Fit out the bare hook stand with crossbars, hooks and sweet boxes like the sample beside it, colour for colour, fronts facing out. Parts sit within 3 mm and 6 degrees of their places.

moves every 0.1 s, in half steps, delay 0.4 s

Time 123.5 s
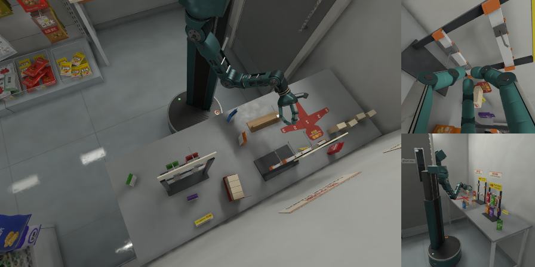C569 R640743360522528406423446466011t500486652i512507652m488507652e562753429

R502502499 B520501562
B518501558
B514501546
R498498504 B509500528
R497498501
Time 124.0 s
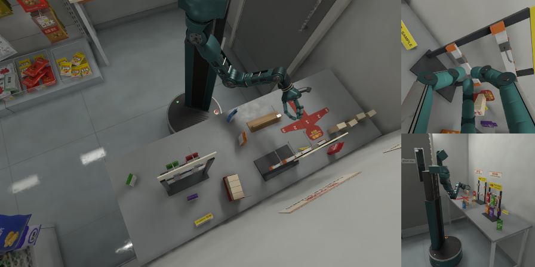C569 R650743369532528409427446458011t500486652i512507652m488507652e565753429

R496498498
hold
hold
hold
R490520511499504497500
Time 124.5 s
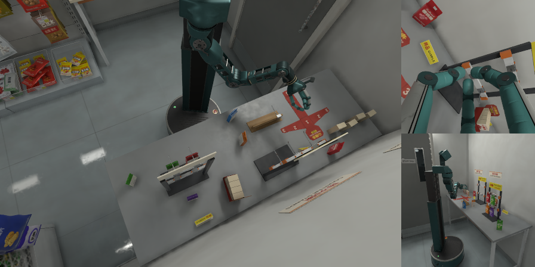C569 R661743382544528415434446448011t500486652i512507652m488507652e568753430

R481542526499506497500
R469566543498506495500
R463576551499506493500
R460582554
R459580556500502496500
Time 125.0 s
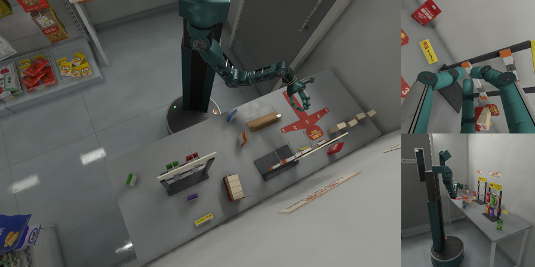C569 R660744382543527414433446449011t500486652i512507652m488507652e567754430

R458580558500502496500
R457578559502502496500
R463582551502502496500
R469586538500502496500
R483576514
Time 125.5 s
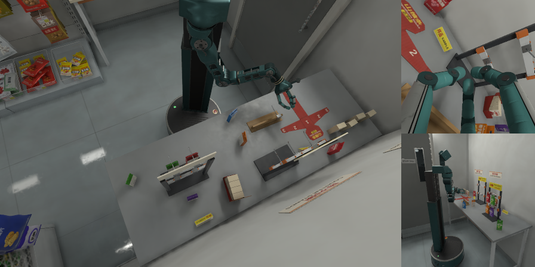C569 R651763395541525412429449452011t500486652i512507652m488507652e553763437

R496558494
R502532490
hold
hold
hold
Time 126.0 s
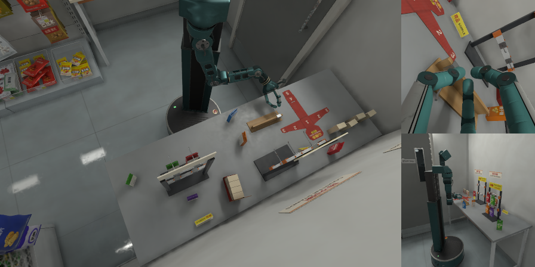C569 R642783406540524412426451453011t500486652i512507652m488507652e541767440

hold
R506516487
R510534478
R511538476
R509532480
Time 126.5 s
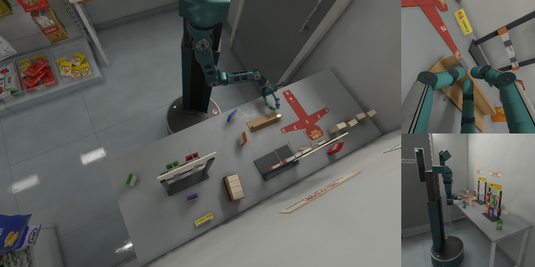C569 R642787405541524412426451453011t500486652i512507652m488507652e540767440

R507522485
R504516491
hold
hold
R500500500
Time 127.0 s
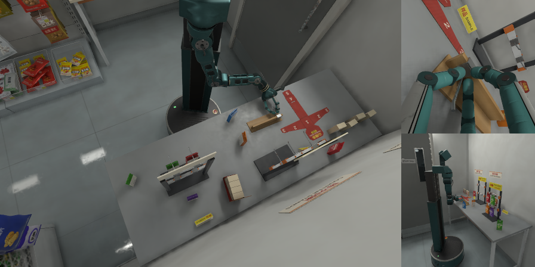C569 R644794400540524412426451453011t500486652i512507652m488507652e542767439

hold
Rt500503500i498499500m502499500
Rt500505500i496498500m504498500
hold
Rt500505500i495497500m504498500
Rt500505500i495497500m504498500
Rt500499500m500500499
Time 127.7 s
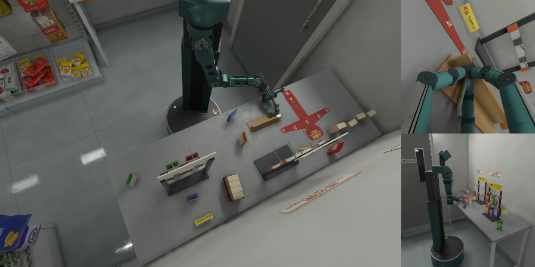C569 R645796399540524412426451453010t500486652i512507652m488507652e543766438

Rt500504497i495497496m506497496
Rt500507495i491495493m510494493
Rt500509495
hold
Rt500507497
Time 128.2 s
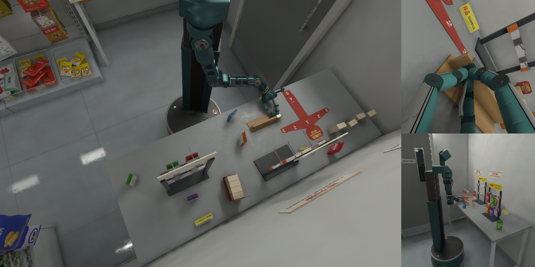C569 R645796399541524412426451453002t500490653i507504654m491505653e543766439

hold
Rm509494495
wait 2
R500498500496500498500
R500494500493500497500
R500490500489500495500
R500484500487500494500
R499480502487500494500
R499476502487500494500
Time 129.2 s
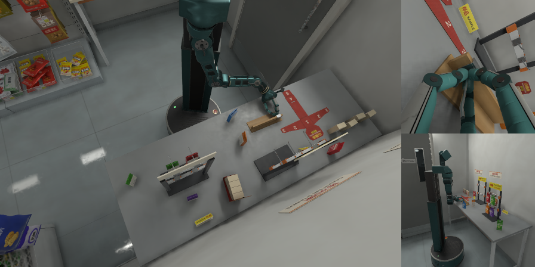C569 R645796399541522411426451454000t500492652i506504652m492505652e543766439

R500470500489500495500
R500464500491500496500
R500458500493500497500
R499450497
R496428480504506500500
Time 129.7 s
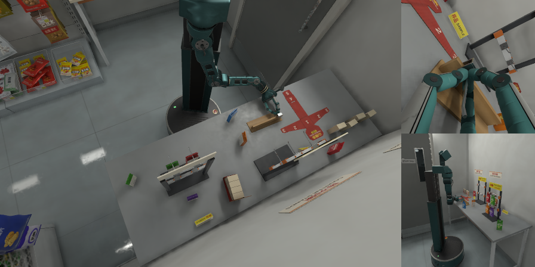C569 R645791399541511410424450459000t500492652i506504652m492505652e542767439

R490408460513512501500
R484404440519516502500m509493495
R475412425522516504500t500508496i491495495m510493494
R473418417523514506500t500510495i490494494m511492493
R471420416522510506500t500511494i488494493m512491492
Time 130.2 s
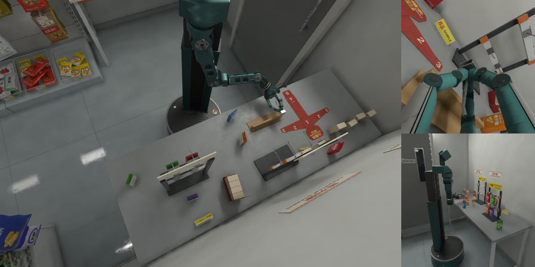C569 R644777397539509408422451462000t500492652i506504652m492505652e542767439

R468422417517508506500m512491492
R467422419515504507500m513491492
R467420419509502509500m513491492
R470420418505500509500t500507496i493496495m509493494
R471424416503500508500m508493494
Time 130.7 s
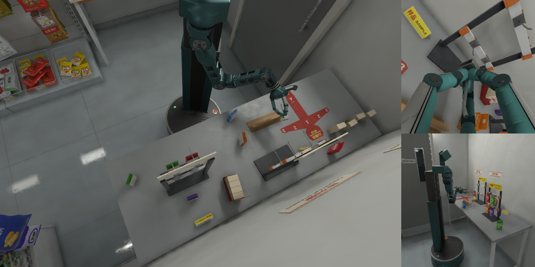C569 R637755377528528408420455461000t500492652i506504652m492504652e549764433

R472426412501498507500m508493494
R476428409501494507500i492496496m508493495
R479430407504490506500m508493495
R486434403507486503500m508493495
R494438400509484500500m509493495
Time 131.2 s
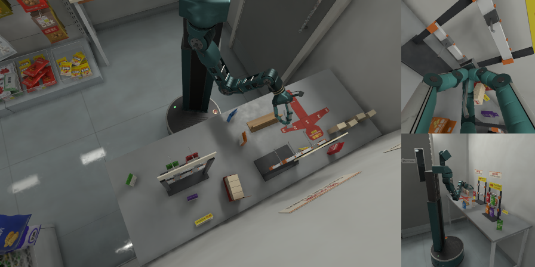C569 R629736356526536410423452459000t500492652i507504652m492504652e560757420

R502448395508482497500m509493494
R510460397508482497500m509493494
R516480413505488498500t499508496i491495495m510492494
R516496437t499509495i489494493m511491493
R513504468501498498500t499510495i488494493m512491492
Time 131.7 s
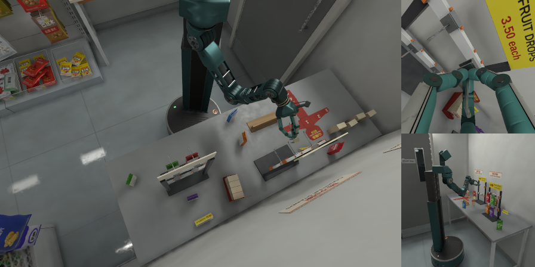C569 R626719331535541416429452448000t500492652i507504652m492505652e566743397

Ri488494492m512491491
Rm512490492
R499500502m512491492
Rt499510494i489494493m512491492
Rt499507496i493497496m508493494
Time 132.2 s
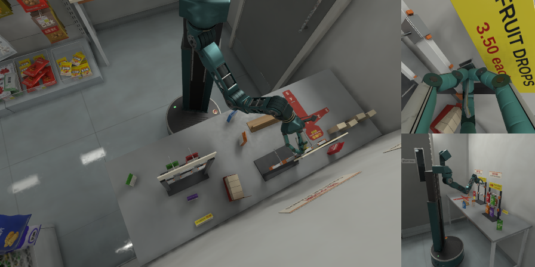C569 R630716314541544420433455441000t500492652i506504652m492504652e564731383

Rt499507496m508493494
R502502501t499507496m508493494
Rt499507496m508493495
Rm508492495
Rm508492495
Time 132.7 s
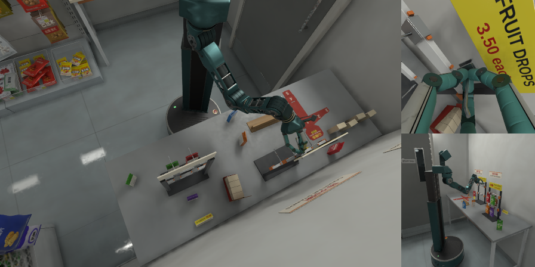C569 R629716314541543420433455441000t500492652i506504652m492504652e564732383

Rt499507497m509492495
R499502502496500498500m509492494
R498508504493500497500m509492494
R498514504491498496500t499508496m508492494
R499514502t499508496m508492494
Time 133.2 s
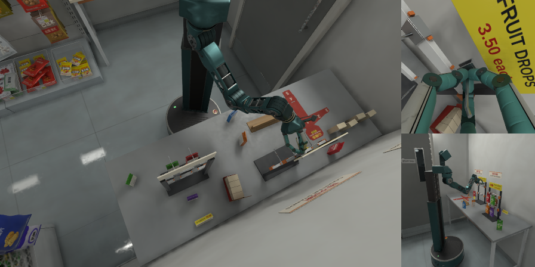C569 R630716314541543420433455441000t500492652i506504652m492504652e564732384

R498510499t499508496m508492494
R500506500t499508496m508492494
R498504504t499508496m508492494
R497502507t499508496m508492494
R497500507t499508496m508492494
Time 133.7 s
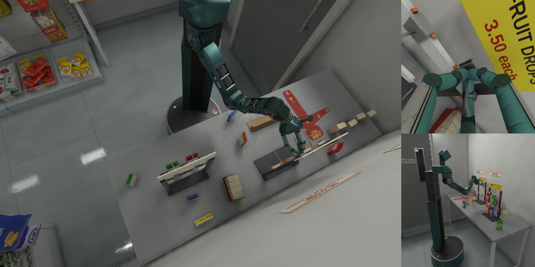C569 R630718315543538418432454443000t500492652i506504652m492504652e563736386

R497502505498500499500t499508496m508492494
R498506504493500497500t499508496m509492494
R499510502487500494500t499508496m509492494
R499514502482500492500t499508496m509492494
R497518503476502489500t499508496m509492494
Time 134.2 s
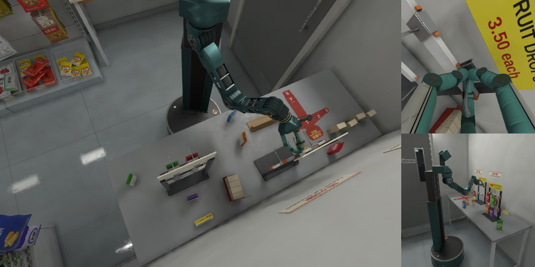C569 R629719316543538418432454443000t500492652i506504652m492504652e562737386

R497516503480502491500t499508496m509492494
R497510501489500495500t499508496m509492494
Rt499508496m509492494
Rt499508496m509491494
R500500500t499508496i492496496m509491494
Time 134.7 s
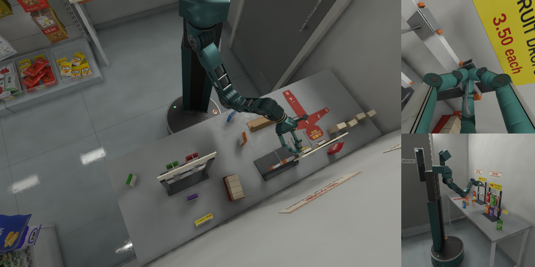C569 R629722317544523414429451450000t500492652i507504652m492504652e559744392

R500508500499500497500t499508496m509491494
R500520500494498495500t499508496m509491494
R498528499492498494500t499508495i492496495m510491493
R498526499491498496500t499509495i492496495m510491493
R501518498t499509495i492496495m510491493
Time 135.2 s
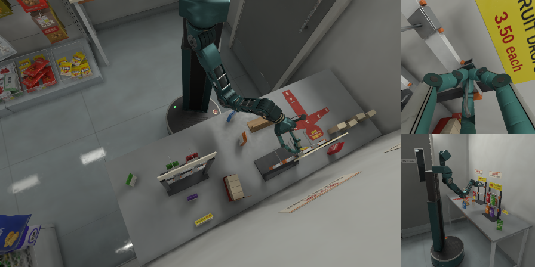C569 R629722317545520413428450451000t500492652i507504652m492504652e557747394

Ri492496495m510491493
Rm510491493
Rt499509495i490495494m511490492
Rt499509495m511490492
Rt499509495m511490492
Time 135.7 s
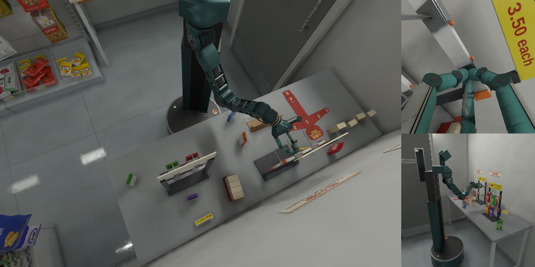C569 R629728317547513413427450453000t500492652i507504652m492504652e553751397

R502500501t499509495m511490492
Rt499509495m511490492
Rt499509495m511490492
Rt499509495m511490492
Rt499509495m511490492
Rt499510495i490495494m511490492
Rt500505498i495497498m506495497
Rt500499500i499500500m501500500
Ri501500500m499500500
Rt500498499i501501499m499501499
Rt500498499i502501499m498501499
Rt500497500i503501500m498501500
Rm498501500
Ri502501500
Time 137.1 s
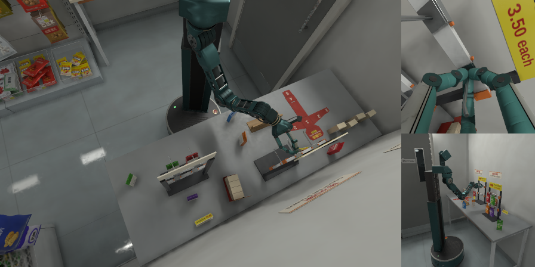C569 R629728317547514413427450453002t500491652i507504652m491505652e553751397

R498498504t500499500i502501500
R496496509t500499501m499501501
R492492518t500499501
R485482528i501501501
R480474539t500499500
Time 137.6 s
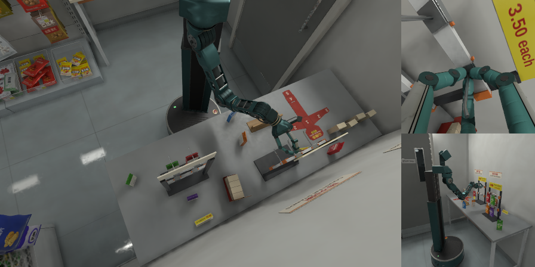C569 R629728317547514413427450453008t500488652i510506652m489506652e553751397

R478470543
R482476534
R491488515
R498498504
hold
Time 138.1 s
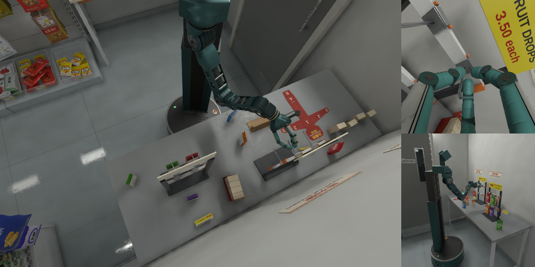C569 R625724324547514413427450453011t500486653i512507653m488507653e553753399

hold
R491500524502502501500t500495500i504503500m495503500
R483506551505504503500t500489500i509505500m490506500
R479526574513510506500t500484500i514508500m486508500
R481548584522516510500t500483500i516509500m484509500
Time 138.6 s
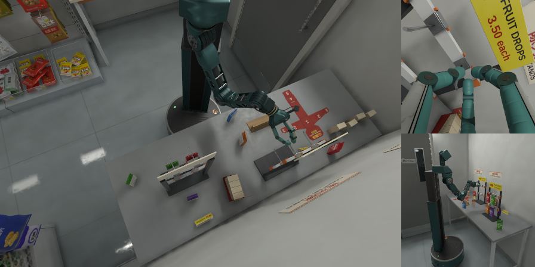C569 R624721327547514413427450453012t500486652i513507653m488507653e553754401

R485564584527520513500t500482500i517510500m484509500
R488572578529522513500t500482500i517510500m483510500
R490574575529522513500t500484500i515509500m485509500
R488574578529522513500
R487570580529522513500
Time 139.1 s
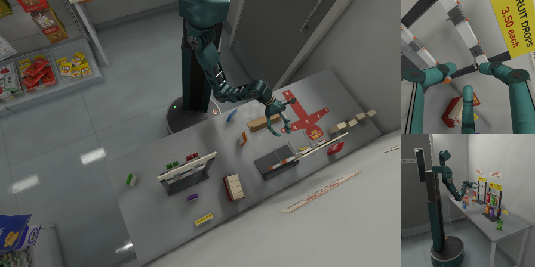C569 R619728342539526411426452454047t500468653i527516653m473516653e552757408

R485570584529520513500
R487568584529518513500
R487566584528518515500
R489566585528518515500
R491566586528518515500
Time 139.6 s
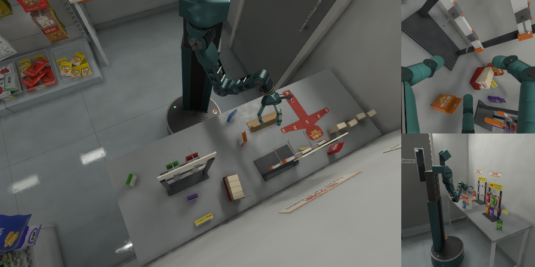C569 R616748363517551416422454456085t500449653i544525653m456525653e553760420

R495566586527520517500
R497566587526522519500
R499566588525524518500
R499562583520526518500
R498552570515522516500
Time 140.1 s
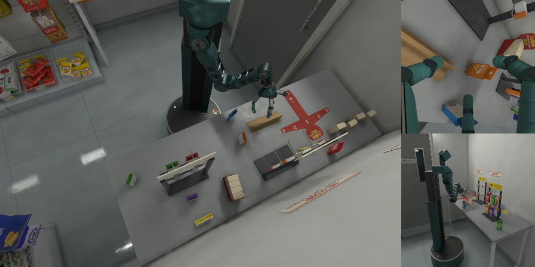C569 R612766385496571430422455458085t500449653i544526653m456526653e553762428

R498538552510516511500
R500520529506508505500
hold
hold
hold
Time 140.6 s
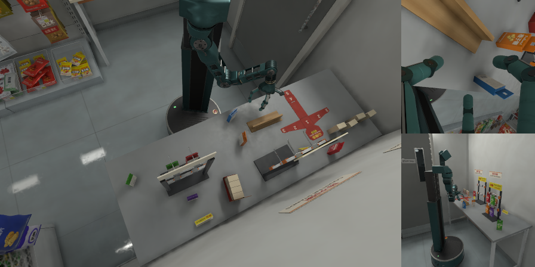C569 R611782406471579446421449466085t500449653i544526653m456526653e557761434

hold
hold
R500490500e500490500
R498474499e500476500
R500458500e502462501
R500448500e504456500
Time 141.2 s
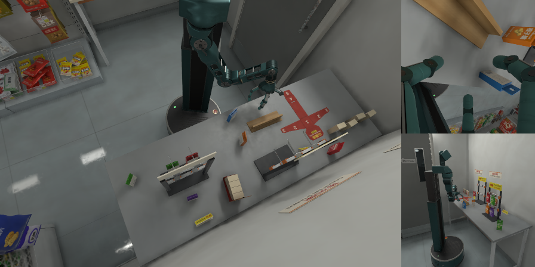C569 R611783409469580449421448467085t500449653i544526653m456526653e557760435

R500448500e504454500
R500454500e500456500
R500458500e500456500
R500458500e500456500
R498462499e497458501
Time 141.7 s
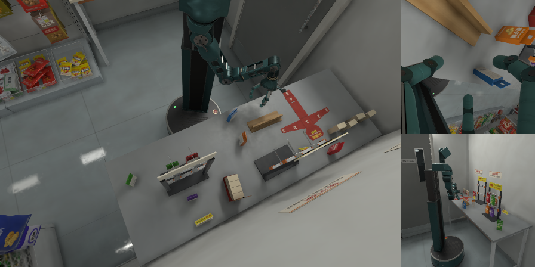C569 R611774409470580449421448467085t500449653i544526653m456526653e558754435

R498472499e493462501
hold
hold
R500500500
hold
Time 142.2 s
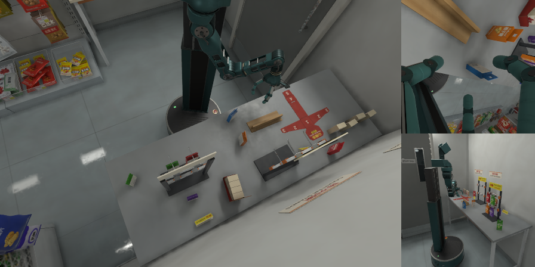C569 R611763408469580449421448467085t500449653i544526653m456526653e558742435

hold
B501500500
B509500497
B523500492
R500500496 B539500487
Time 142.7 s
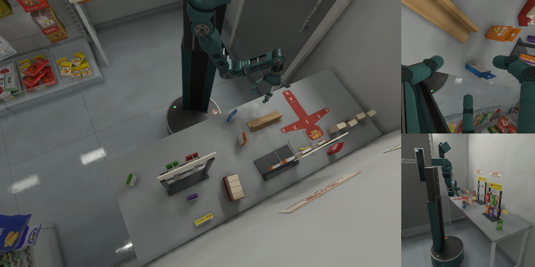C569 R611763408469580449421448467085t500449653i544526653m456526653e557740435

B551500485
B558499482
B562499479
B560499479
B554500482
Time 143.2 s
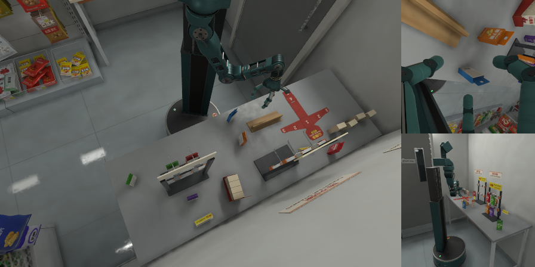C569 R608762396468580449420448470085t500449653i544526653m456526653e556740426

B542500485
B529500489
B513500493
hold
hold
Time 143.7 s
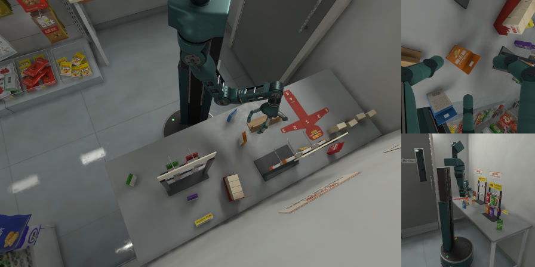C569 R600762359464580452418448475085t500449653i544526653m456526653e550740393

hold
hold
hold
hold
hold
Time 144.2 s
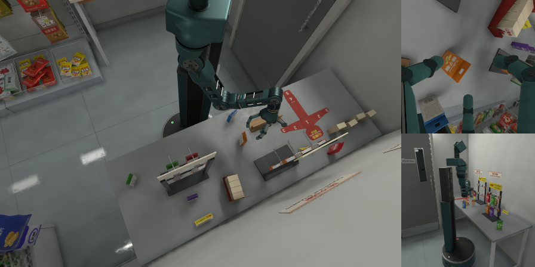C569 R598762354464580452418448476085t500449653i544526653m456526653e548740386

hold
R509510505503506505500
R515522505505514510500
R520536509510522516500
R522544511511524518500
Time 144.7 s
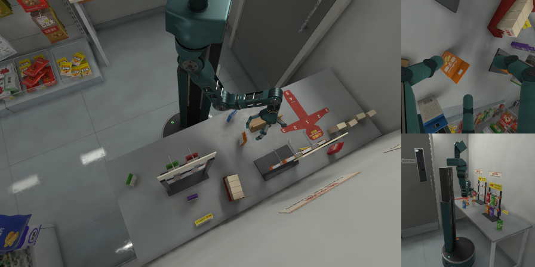C569 R598762353463580453418448476085t500449653i544526653m456526653e548740385

R515550513515526520500
R506552513515526518500
R505546504517524518500
R509536492518522516500
R511518485517518514500
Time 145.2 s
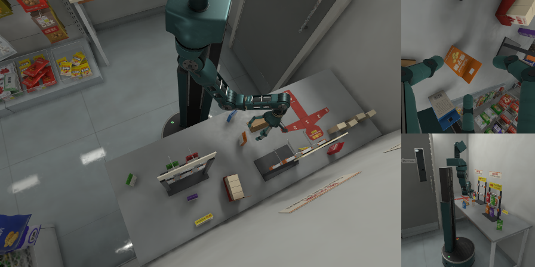C569 R602770355447577465422440485085t500449653i544526653m456526653e555735384

R509506484511514510500
R505500491507508504500
hold
hold
R498498499
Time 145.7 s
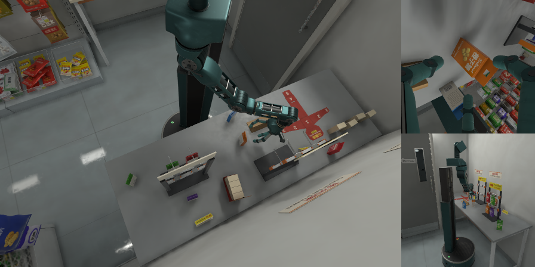C569 R603779355431571488429430490085t500449653i544526653m456526653e566725378

hold
R490510497
R474528496
R458540495
R454544493
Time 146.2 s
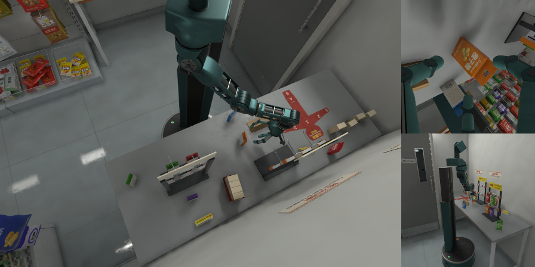C569 R603779354430571491430429491085t500449653i544526653m456526653e568723376

R458538493
R468530494
R480520498
hold
R498502499
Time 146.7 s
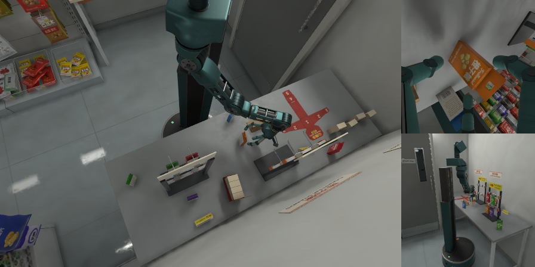C569 R595787353430571491430429491085t500449653i544526653m456526653e561729376

hold
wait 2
Rt500503500i498499500m502499500
Rt500508500i493496500m507496500
Rt500512500i490494500m510494500
Rt500512500i490494500m510494500
